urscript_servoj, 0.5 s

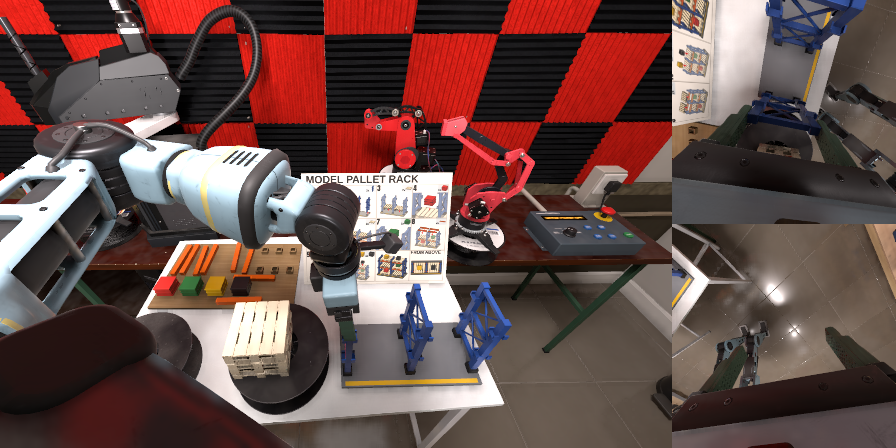R joints 110 87 -66 127 -78 107 -138, 338 -409 313, 0 -1 -100, 0 -100 1, 110. L joints 119 43 -101 122 86 -74 17, 421 140 185, 7 -12 -99, -88 -47 -1, 87. Torso joints 434. Base. Head 27 40. Camera 175 38 604, 68 35 -64, 45 -89 0
servoj([1.9254, 1.5172, -1.1523, 2.2227, -1.3534, 1.8610, -2.4060]) # right
rq_move(0) # right
servoj([2.0760, 0.7522, -1.7669, 2.1359, 1.5070, -1.2882, 0.3033]) # left
rq_move(53) # left
set_torso([0.434])
set_base([0.000, 0.000, 0.0000])
set_head([0.4699, 0.6988])

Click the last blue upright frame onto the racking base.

servoj([1.9246, 1.5175, -1.1531, 2.2229, -1.3540, 1.8600, -2.4062]) # right
servoj([2.0765, 0.7527, -1.7650, 2.1329, 1.5098, -1.2900, 0.2995]) # left
rq_move(14) # left
